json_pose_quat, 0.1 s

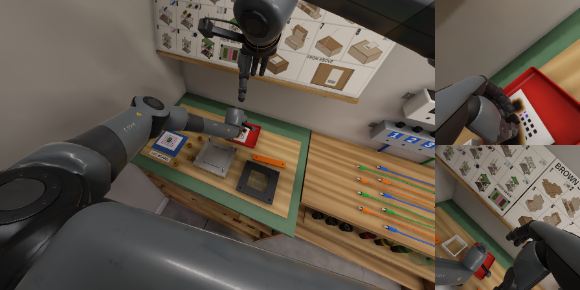R 503 49 453, 0 0 -100, 100 0 0, 96, tips 17 -13 122, 29 106 123, 6 107 125, -18 107 121. L 684 50 40, 0 -1 -100, -99 12 0, 17, tips 16 -29 124, 25 -64 125, 6 -63 125, -14 -43 56. Base. Head 16 56. Camera 119 20 712, 54 15 -83, 28 -96 0
{"right": {"position": [0.503, 0.049, 0.453], "rotation": [0.000, -0.707, -0.707, 0.000], "gripper": 0.096, "thumb": [0.017, -0.013, 0.122], "index": [0.029, 0.106, 0.123], "middle": [0.006, 0.107, 0.125], "ring": [-0.018, 0.107, 0.121]}, "left": {"position": [0.684, 0.050, 0.040], "rotation": [0.004, 0.663, -0.749, 0.001], "gripper": 0.017, "thumb": [0.016, -0.029, 0.124], "index": [0.025, -0.064, 0.125], "middle": [0.006, -0.063, 0.125], "ring": [-0.014, -0.043, 0.056]}, "base": [0.000, 0.000, 0.000], "head": [0.279, 0.977]}

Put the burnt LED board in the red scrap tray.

{"left": {"position": [0.681, 0.058, 0.061], "rotation": [0.002, 0.675, -0.738, -0.003], "gripper": 0.030, "thumb": [0.016, -0.024, 0.124], "index": [0.026, -0.070, 0.125], "middle": [0.006, -0.070, 0.125], "ring": [-0.014, -0.042, 0.061]}}
